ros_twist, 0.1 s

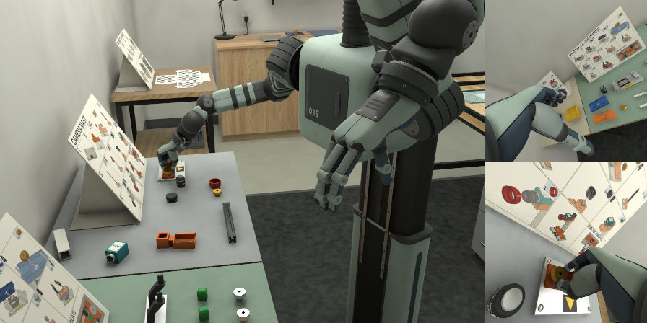R 287 -599 30, -2 -3 -100, 63 -78 1, 5, tips 10 28 103, 13 53 106, 6 38 53, -9 36 45. L 397 396 442, 0 0 -100, -100 0 0, 81, tips 13 10 103, 18 -89 104, 3 -89 105, -11 -90 102. Base. Camera 750 774 710, -43 -80 -42, -87 49 -3

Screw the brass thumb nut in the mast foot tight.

right_twist: {linear: {x: 0.000, y: 0.000, z: 0.000}, angular: {x: 0.00, y: 0.00, z: 0.00}}
right_gripper: {position: 0.000}
right_thumb: {thumb_x: 0.000, thumb_y: 0.000, thumb_z: 0.000}
right_index: {index_x: 0.000, index_y: 0.000, index_z: 0.000}
right_middle: {middle_x: 0.000, middle_y: 0.000, middle_z: 0.000}
right_ring: {ring_x: 0.000, ring_y: 0.000, ring_z: 0.000}
left_twist: {linear: {x: 0.000, y: 0.000, z: 0.000}, angular: {x: 0.00, y: 0.00, z: 0.00}}
left_gripper: {position: 0.081}
left_thumb: {thumb_x: 0.000, thumb_y: 0.000, thumb_z: 0.000}
left_index: {index_x: 0.000, index_y: 0.000, index_z: 0.000}
left_middle: {middle_x: 0.000, middle_y: 0.000, middle_z: 0.000}
left_ring: {ring_x: 0.000, ring_y: 0.000, ring_z: 0.000}
cmd_vel: {linear: {x: 0.000, y: 0.000}, angular: {z: 0.00}}
